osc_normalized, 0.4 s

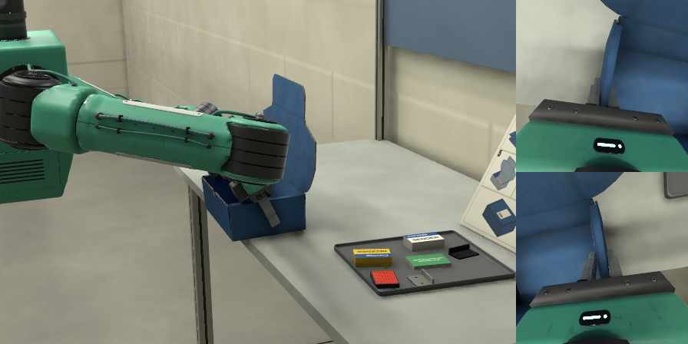R 551 -96 38, 43 2 -90, -2 -100 -3, 21. L 553 144 22, 40 -1 -91, -1 -100 0, 9. Base. Camera 35 -1687 602, 28 92 -27, 95 -30 -3

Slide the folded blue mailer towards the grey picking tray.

[-0.004, -0.002, 0.004, 0.007, -0.007, 0.009, 0.82, 0.000, 0.000, 0.000, 0.000, 0.000, 0.000, 1.00, 0.000, 0.000, 0.000]
